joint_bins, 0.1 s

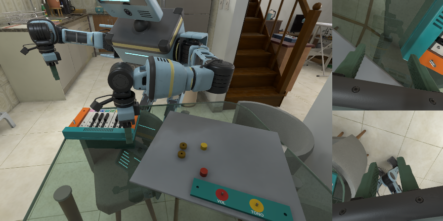R joints 138 74 -86 123 -78 101 78, 419 -352 136, -1 0 -100, -47 -88 0, 32. L joints 127 35 -87 92 -88 94 6, 570 179 80, 0 0 -100, -77 -63 0, 71. Torso joints 267. Base. Camera 940 481 479, -77 -33 -55, -41 91 2

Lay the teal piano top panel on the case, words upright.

128 128 128 128 128 128 128 74 128 132 128 127 128 129 137 165 128 128 128 128
